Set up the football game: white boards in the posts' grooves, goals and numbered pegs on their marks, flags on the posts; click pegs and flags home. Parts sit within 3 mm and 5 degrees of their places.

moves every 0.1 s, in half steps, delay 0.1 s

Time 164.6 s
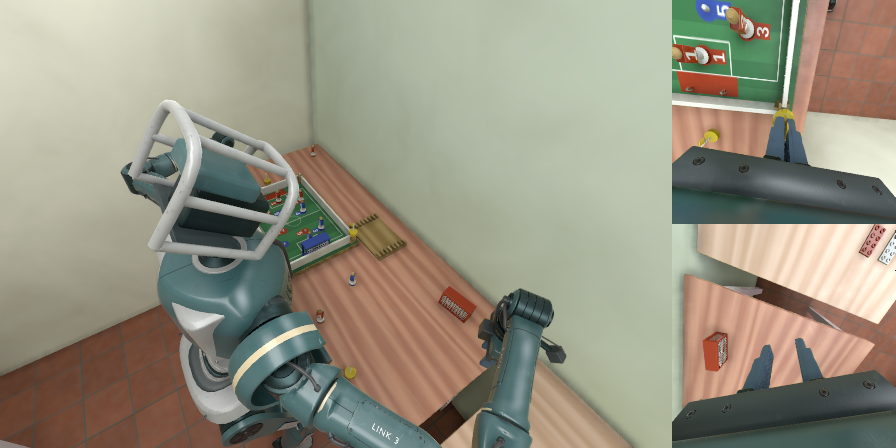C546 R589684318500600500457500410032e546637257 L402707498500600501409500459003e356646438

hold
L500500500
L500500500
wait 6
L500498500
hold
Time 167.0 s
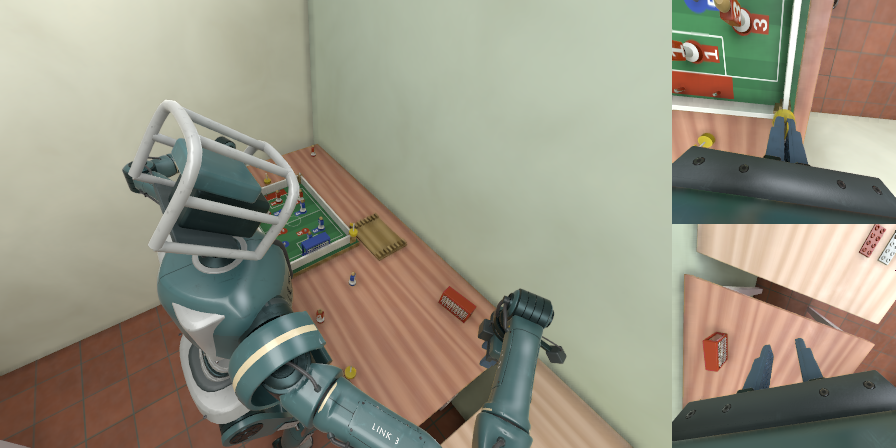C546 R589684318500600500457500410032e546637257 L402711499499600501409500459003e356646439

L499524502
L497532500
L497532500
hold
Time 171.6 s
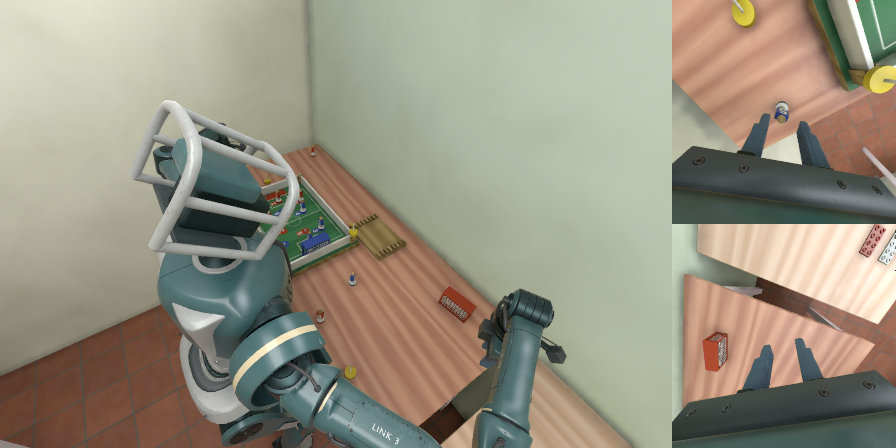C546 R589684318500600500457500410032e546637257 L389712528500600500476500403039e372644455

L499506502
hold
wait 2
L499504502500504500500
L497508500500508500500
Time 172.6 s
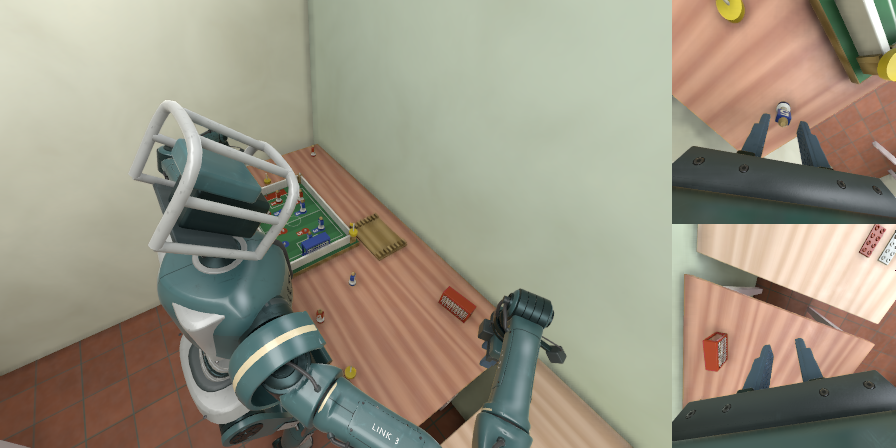C546 R589684318500600500457500410032e546637257 L387719529500600500464500407039e374644457

L500544500
L500532500
L500516500
hold
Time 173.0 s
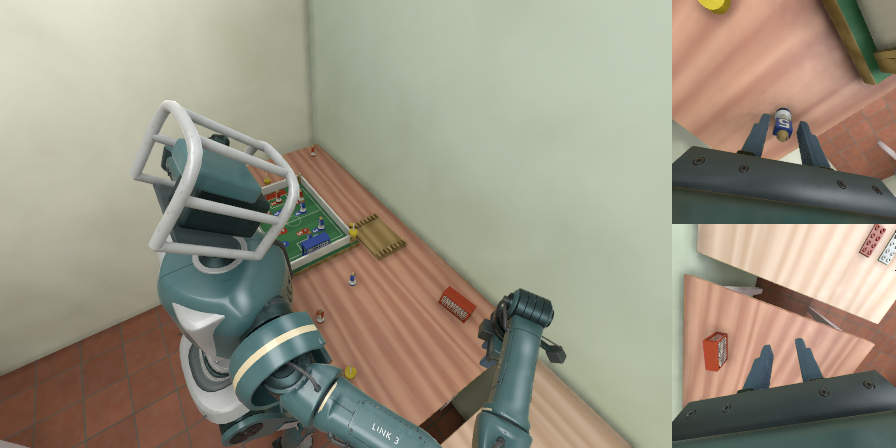C546 R589684318500600500457500410032e546637257 L388726529500600500464500407039e376644459

hold
L500500500500500500461
hold
hold
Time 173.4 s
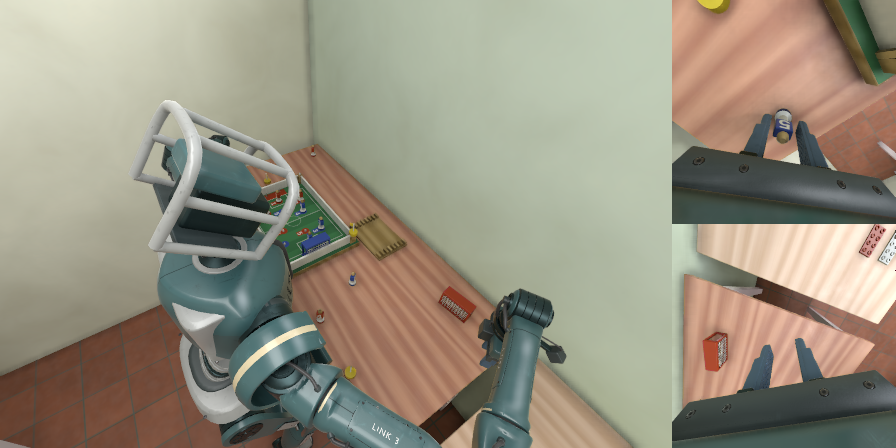C546 R589684318500600500457500410032e546637257 L387726529500600500464500407031e376644459

hold
hold
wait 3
L500484500
L505464497500498500500
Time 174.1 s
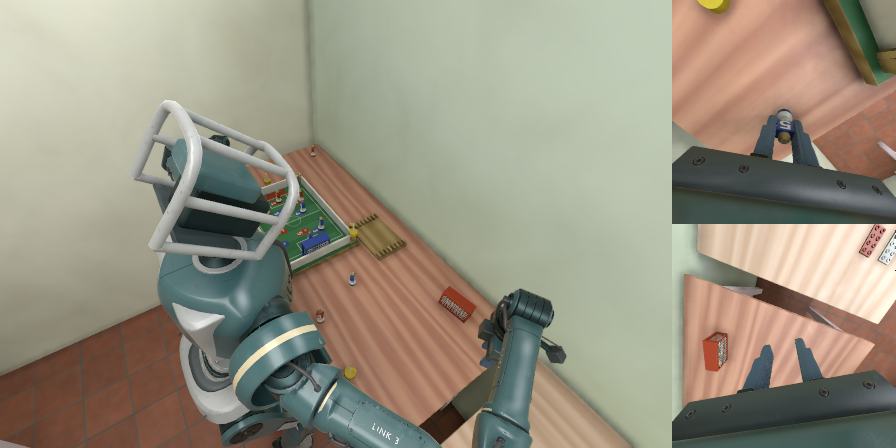C546 R589684318500600500457500410032e546637257 L387726529500600500464500407021e377644459

L520440485498492499500
L539424472498484499500e463506469
L560428459500476500500
L580446447500468500500
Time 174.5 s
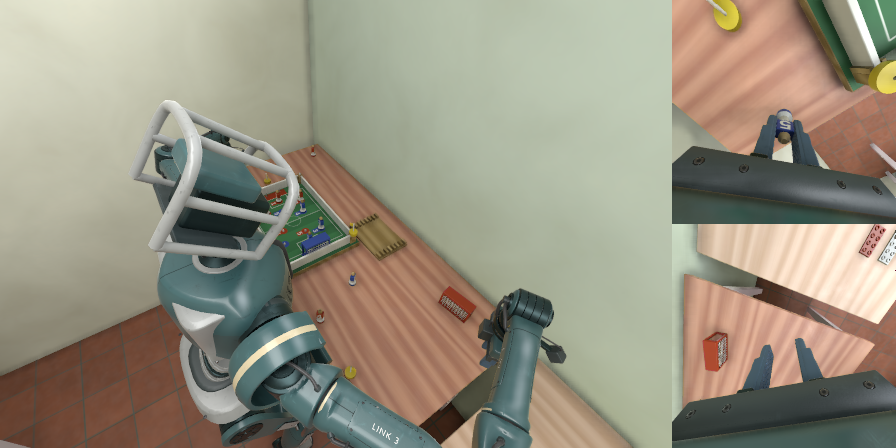C546 R589684318500600500457500410032e546637257 L391714526500600500470500405021e371644455

L591468438498462499500
L596482434498460499500
L598494433498460499500
L598500433497460500500
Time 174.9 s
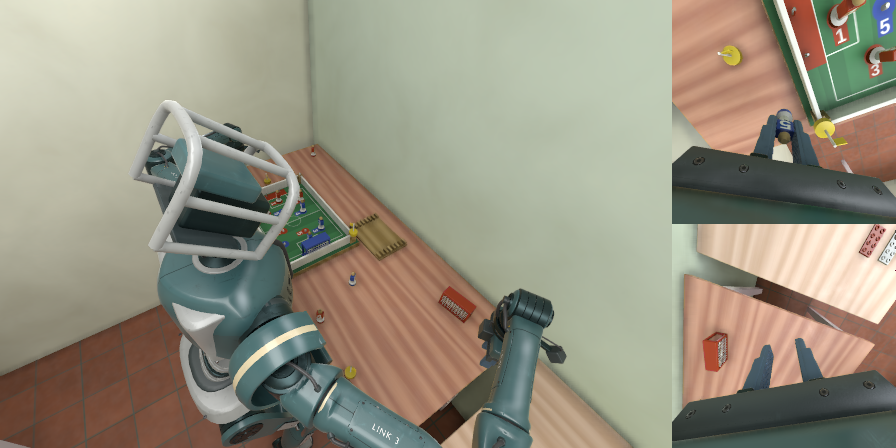C546 R589684318500600500457500410032e546637257 L408706514500600501495501400021e366644451

L598502433498458499500
L598502433498458499500e523506516
L596506432500458500500
L592510436499460502500
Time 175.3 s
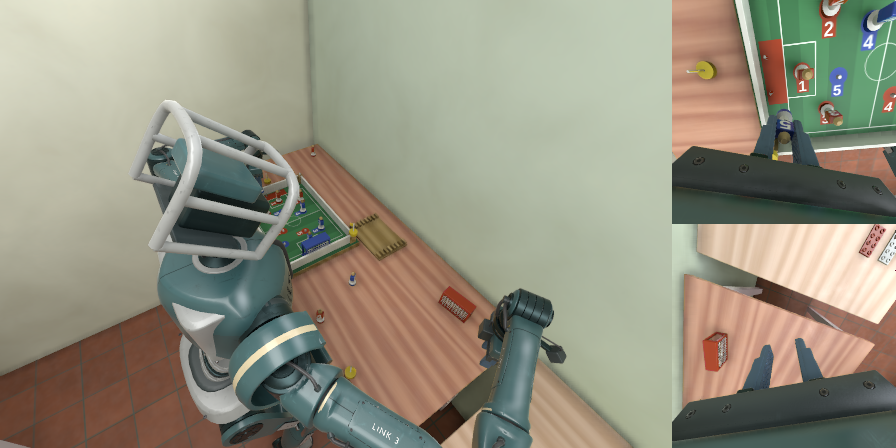C546 R589684318500600500457500410032e546637257 L428706500500600501524501403021e368644453

L587526440497462500500
L575536448498468499500
L547542466500480500500
L519538487500490500500
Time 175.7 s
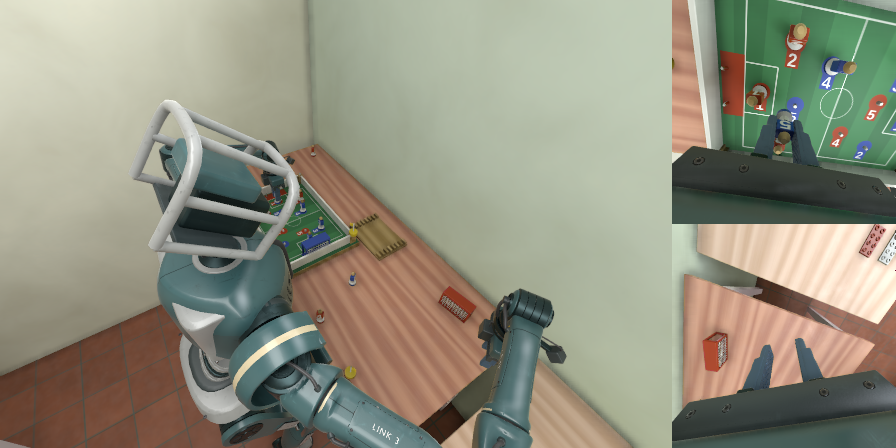C546 R589684318500600500457500410032e546637257 L446711487499600501548501412021e377643459

L504524498
hold
hold
hold
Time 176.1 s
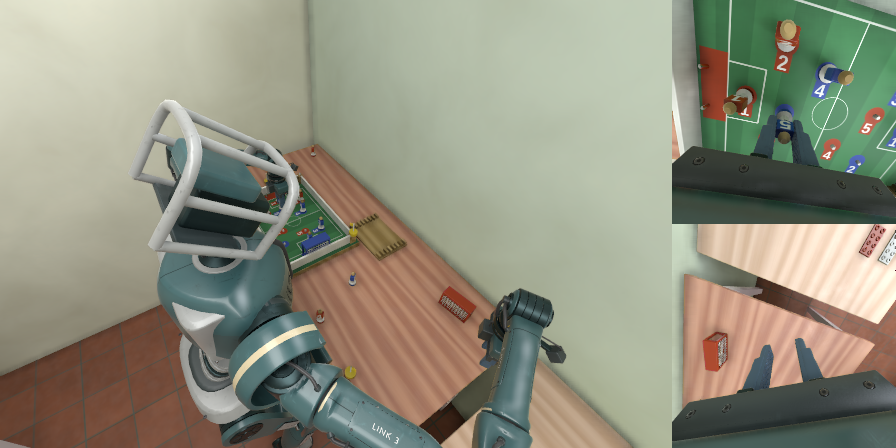C546 R589684318500600500457500410032e546637257 L448716486499600501552501415021e379643461

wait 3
L498506499
L498510499501500498500
L498514499
L500514500
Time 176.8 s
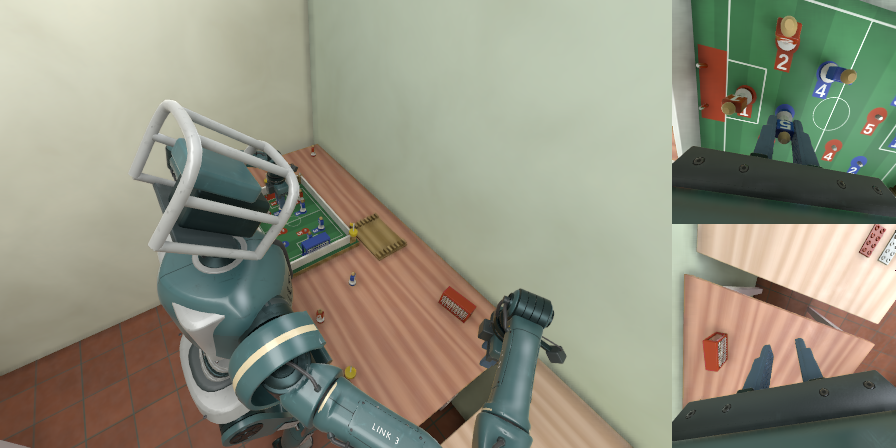C546 R589684318500600500457500410032e546637257 L448717485499600501552501415021e379643461

L500516500
L500522500
L498530499
L497534500
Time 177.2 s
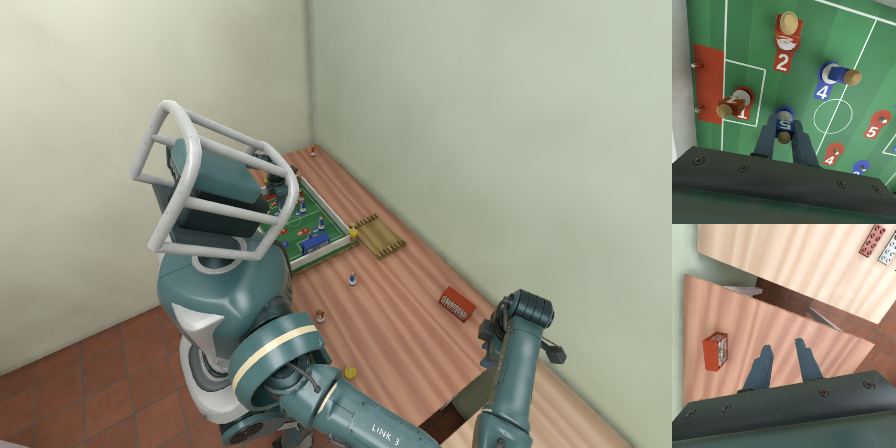C546 R589684318500600500457500410032e546637257 L448720485500600502552502415021e379643461

L497532500
hold
hold
L497524500
L498514499
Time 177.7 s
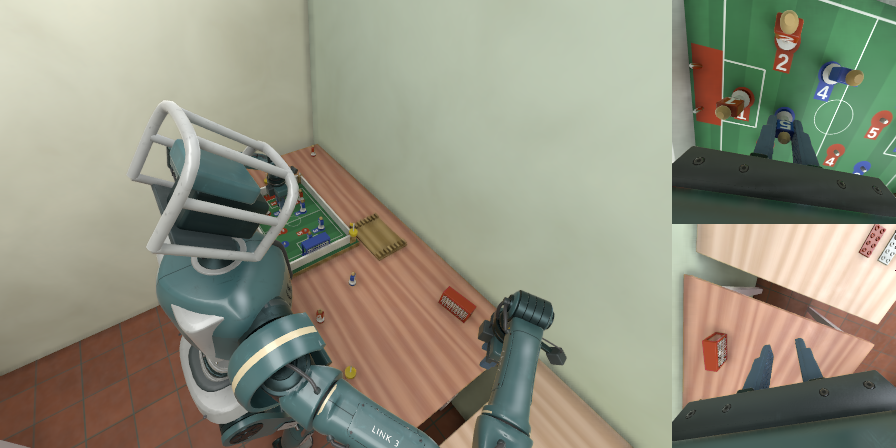C546 R589684318500600500457500410032e546637257 L448720485500600501552501415021e380643461

L498506499
L500498500
hold
hold
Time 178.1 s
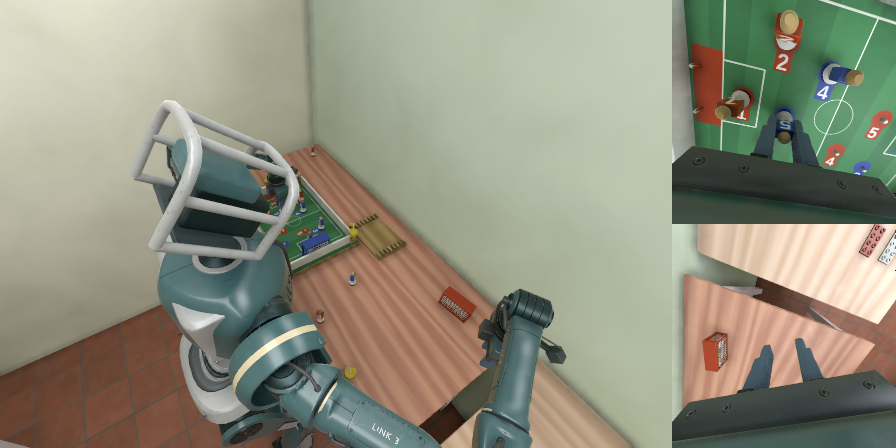C546 R589684318500600500457500410032e546637257 L448720485500600501552501415021e379643461

hold
hold
L500496500500500500511
hold
hold
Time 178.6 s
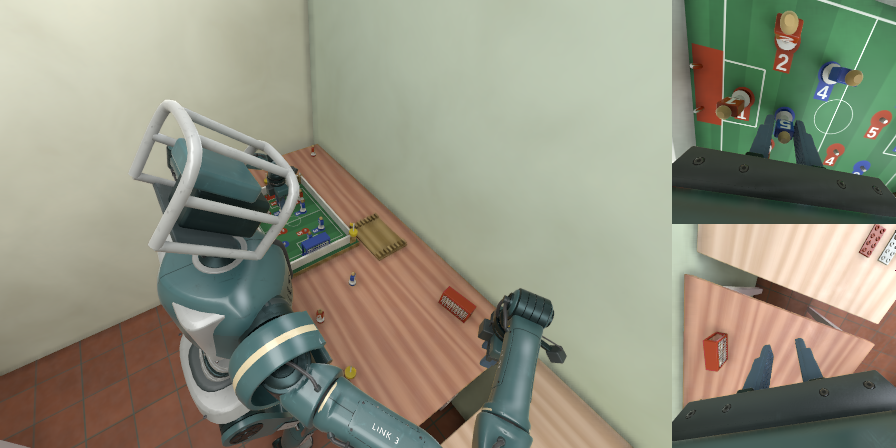C546 R589684318500600500457500410032e546637257 L448719485500600501552501415032e379643461

hold
L500502500
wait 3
R503500515500504500521 L500484500
R507500535500508500500 L500464500
R513500566500514500500 L506434499500498500500
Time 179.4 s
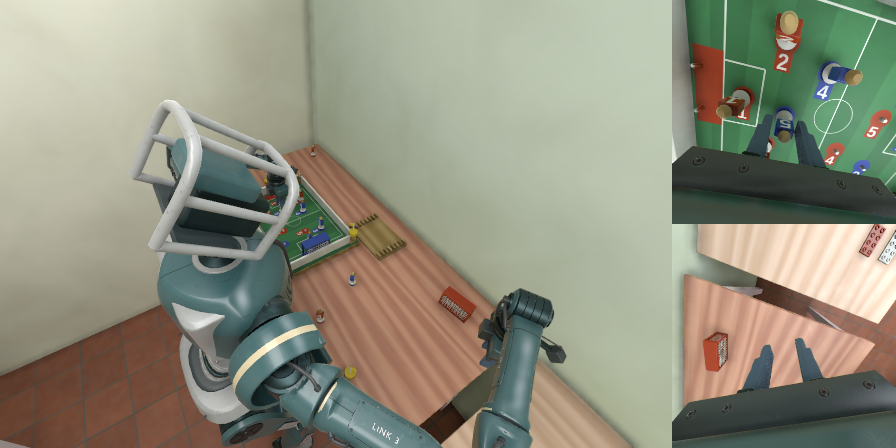C546 R589684319500600500456500410036e547637257 L448718485500600501552501415032e379643461

R518500591500518500500 L512410502500496500500
R521500606500522500500 L522396502500492500500
R523500610500524500500 L531396503497486500500
R522504612500524500500 L551402504497480500500
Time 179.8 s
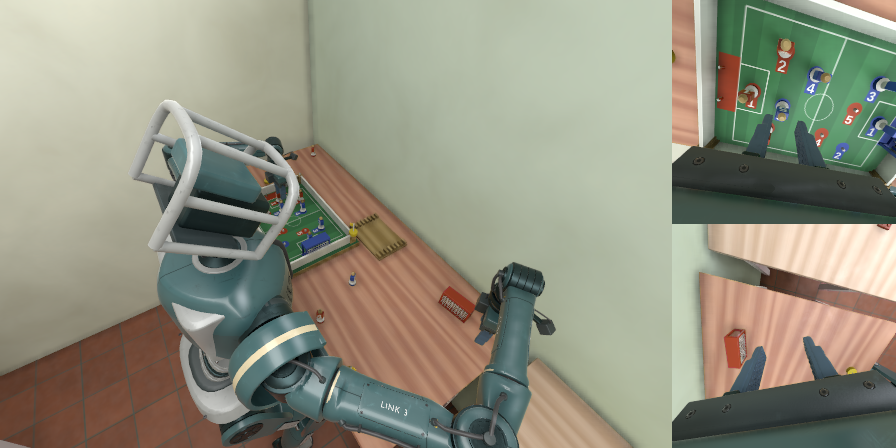C546 R592684336500600500446500416053e554636272 L450701486500600502555502416032e378642460

R523510610500524500500 L567414507499472502500
R523524607500524500500 L585438508499466502500
R522540599501522498500 L592460509500462500500e587474530
R518562585501518498500 L596480510500460500500e592472527
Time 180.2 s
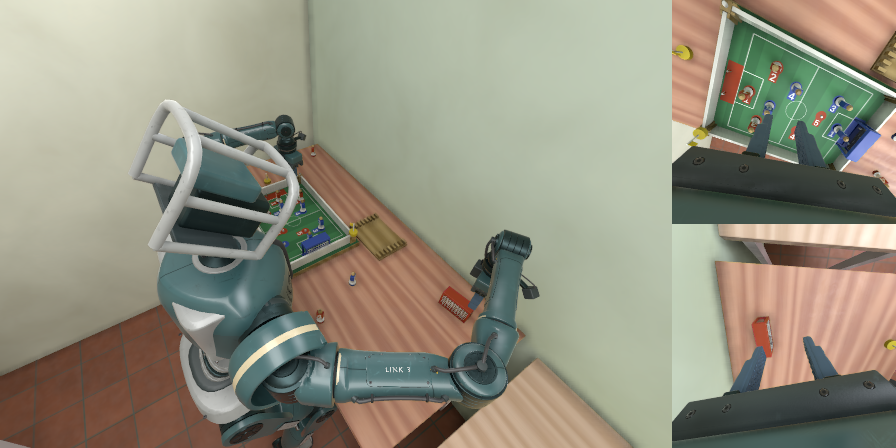C546 R597686359499600499432499427053e558636296 L463683487499600501569501428032e391639466

R514578564500514500500 L595492511500462500500
R510590545500510500500 L597502508500462500500
R508594528 L599502509500460500500
R505576512500502497500 L596500510501460498500
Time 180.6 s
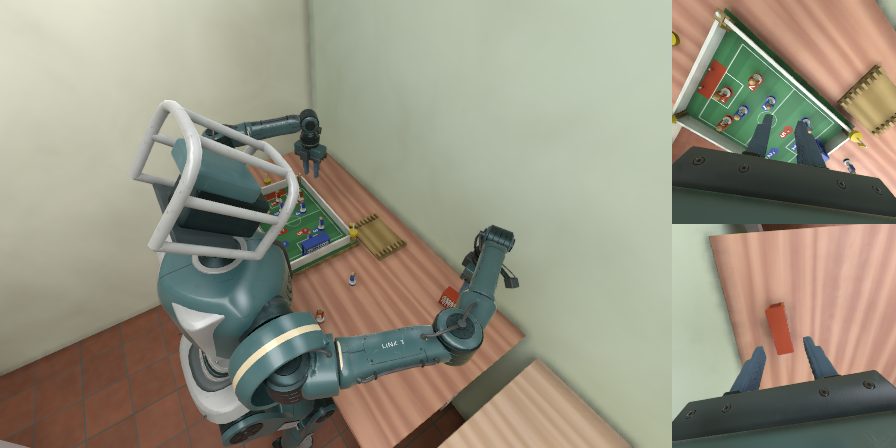C546 R600701373499600499424498435053e557643313 L483680488499600500587501450032e410635471

R502548504 L592500509501462498500
R500524500 L589500509501462498500e593488491
L585500508501466498500e582488485
L565498507501474498500
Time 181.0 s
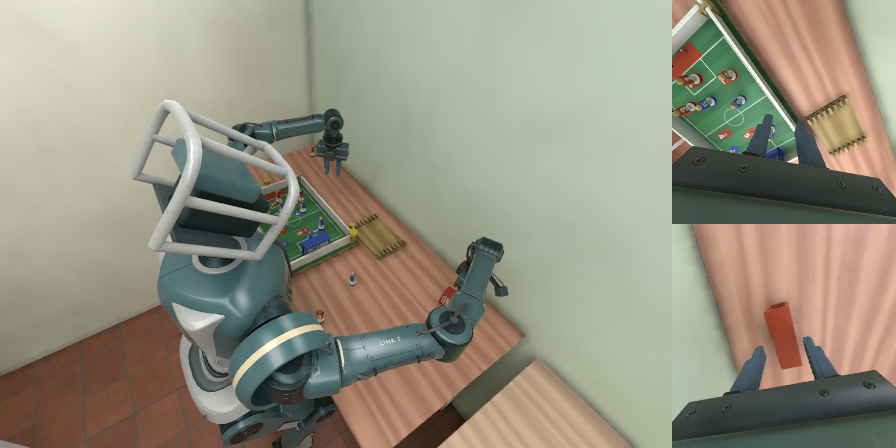C546 R601713375500600499423499436053e556649316 L503681490499600500597501477032e430633471

L541500503500482500500
L520500504
hold
hold
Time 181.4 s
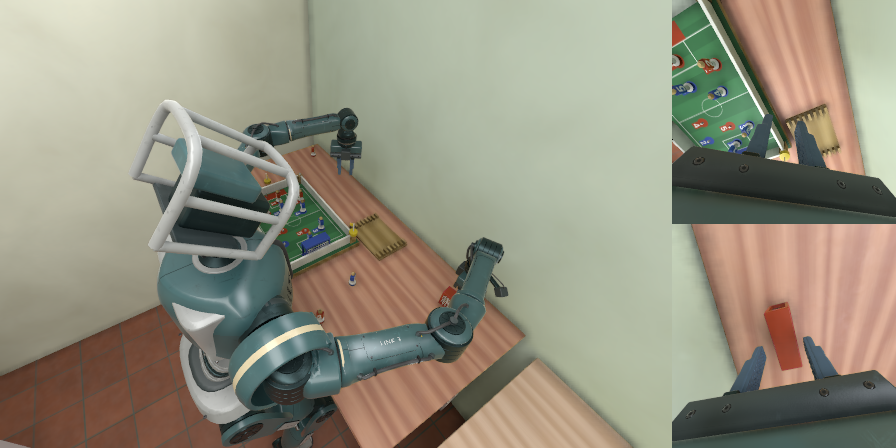C546 R601713375500600499423499436053e556649316 L513681490499600500600501491032e441632468

hold
hold
R498508499
R497518500502498501500
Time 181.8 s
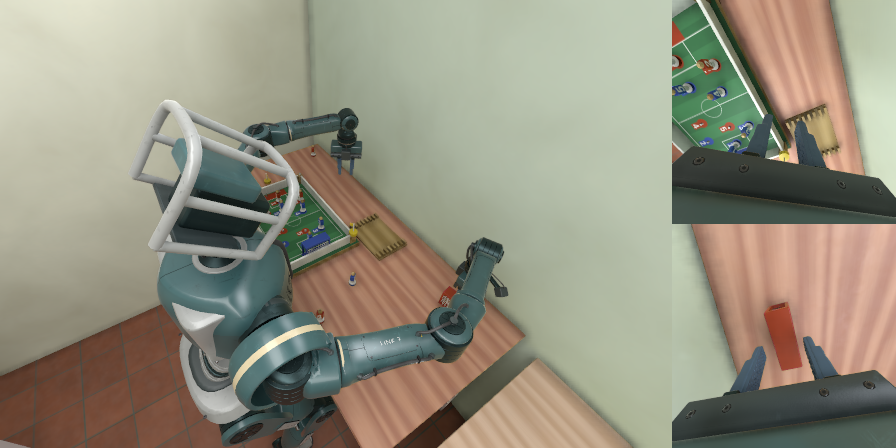C546 R601713375500600499423499436053e556649316 L513681490499600500600501491032e441632468

R497530500
R500536500500498500500
R498532499
R500524500
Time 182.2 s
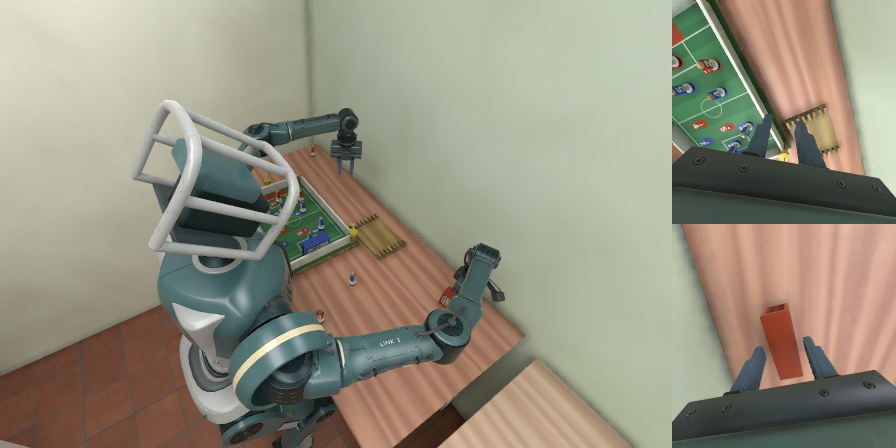C546 R600719375499600499424499435053e555651316 L513681490499600500600501491032e441632468

R499512502
hold
R500500500
R501500498500500500477
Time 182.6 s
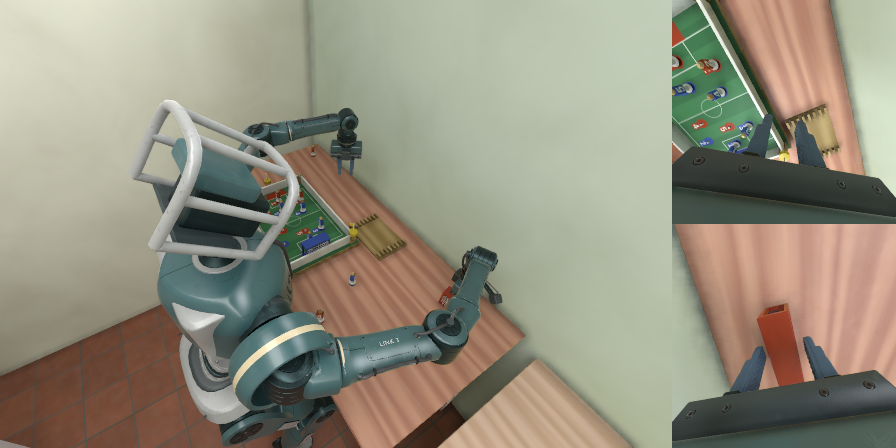C546 R600721375500600499424499435053e555653317 L513681491499600500600501491032e441632468

hold
hold
hold
hold
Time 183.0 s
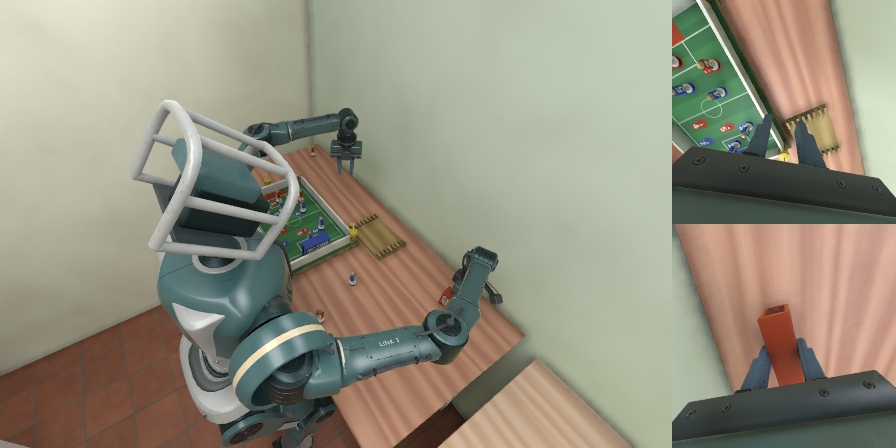C546 R600721375500600499424499435035e555653317 L513681491499600500600501491032e441632468

hold
R500500500500500500492
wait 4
R500488500
R500472500
R500444500
R500424500
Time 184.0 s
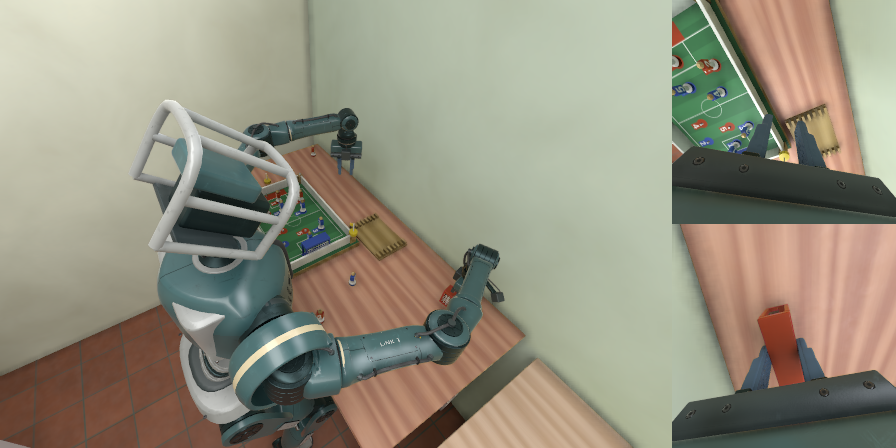C546 R600718375500600499424499434035e555652316 L513681491499600500600501491032e441632468

R500410500
R500404500
R500404500
R498416499
